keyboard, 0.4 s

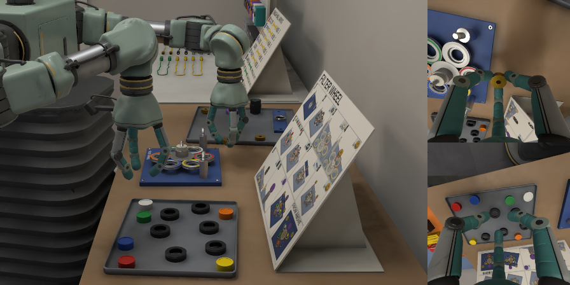R -138 440 1097, 0 100 0, 65 0 76, 37, tips 0 -27 146, 23 13 147, -23 13 147. L 41 505 1454, 1 100 0, 75 -1 66, 24, tips 0 19 146, 18 -10 146, -17 -10 146. Base. Camera 573, 0 33 94, 100 -1 0

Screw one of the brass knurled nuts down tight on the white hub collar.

L> a66 r25 s25 q23 x15
